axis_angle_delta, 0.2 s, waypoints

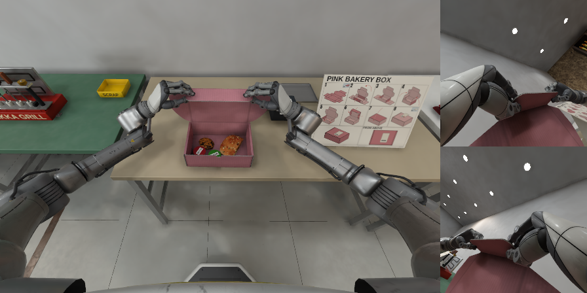R 682 -101 264, 38 90 -18, 0 20 98, 1, tips 17 40 134, 28 58 136, 8 55 135, -11 45 61. L 684 105 265, 38 -91 -19, 0 21 -98, 0, tips 17 -40 134, 22 -57 135, 5 -54 133, -11 -46 60. Base. Head 0 52. Camera 130 0 679, 61 0 -79, 0 -100 0

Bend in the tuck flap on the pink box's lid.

right position: -0.1 0.0 -1.1; rotation: -0.47 -0.46 0.75 0.6; gripper: 0.0; thumb: 0.0 0.0 0.0; index: 0.0 -0.1 0.0; middle: 0.0 -0.1 -0.1; ring: 0.0 0.0 0.0
left position: -0.1 0.0 -1.0; rotation: 0.16 -0.52 -0.84 0.5; thumb: 0.0 -0.1 0.0; index: 0.0 0.0 0.0; middle: -0.1 0.2 -0.1; ring: 0.0 0.1 0.1
base: 0.0 0.0 0.0
head: -0.2 0.0
